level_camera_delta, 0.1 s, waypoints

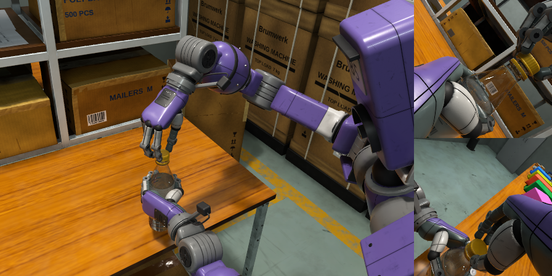R -57 484 664, -5 100 -3, -60 -5 -80, 25, tips 16 25 124, 24 64 126, 6 64 125, -10 42 56. L -52 582 694, 7 0 100, 100 0 -7, 23, tips 15 -26 122, 22 -69 123, 4 -60 124, -12 -67 120. Camera 708, 5 55 83, 100 -9 0

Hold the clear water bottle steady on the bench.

R498502501500575500486t500511497i499493498m500497499r500500501 L499500499499500500485t501473491i499517496m501509496r500505499
